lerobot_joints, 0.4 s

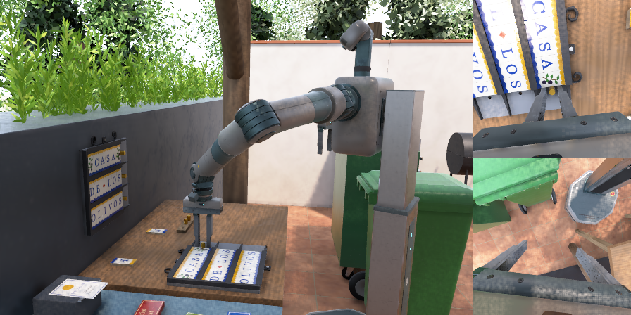R joints 91 88 -96 142 -94 87 -126, 345 -414 1037, 0 0 -100, 0 100 0, 128. L joints 57 85 -93 106 76 -56 -39, 396 570 826, 0 -1 -100, 90 43 0, 28. Torso joints 803. Base. Camera -401 1556 1367, 55 -82 -18, -83 -56 1
{"right_j1.pos": 91.3, "right_j2.pos": 88.2, "right_j3.pos": -96.0, "right_j4.pos": 141.7, "right_j5.pos": -93.8, "right_j6.pos": 86.7, "right_j7.pos": -126.3, "right_grip.pos": 100, "left_j1.pos": 57.4, "left_j2.pos": 84.7, "left_j3.pos": -93.4, "left_j4.pos": 106.0, "left_j5.pos": 75.8, "left_j6.pos": -56.4, "left_j7.pos": -39.0, "left_grip.pos": 22, "t1.pos": 802.5, "forward.pos": 0.0, "left.pos": 0.0, "turn_left.pos": 0.0}

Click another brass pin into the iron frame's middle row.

{"right_j1.pos": 91.3, "right_j2.pos": 88.2, "right_j3.pos": -96.0, "right_j4.pos": 141.7, "right_j5.pos": -93.8, "right_j6.pos": 86.7, "right_j7.pos": -126.3, "right_grip.pos": 100, "left_j1.pos": 58.6, "left_j2.pos": 85.8, "left_j3.pos": -92.3, "left_j4.pos": 107.5, "left_j5.pos": 76.1, "left_j6.pos": -58.9, "left_j7.pos": -38.8, "left_grip.pos": 22, "t1.pos": 802.6, "forward.pos": -0.1, "left.pos": 0.0, "turn_left.pos": 0.0}
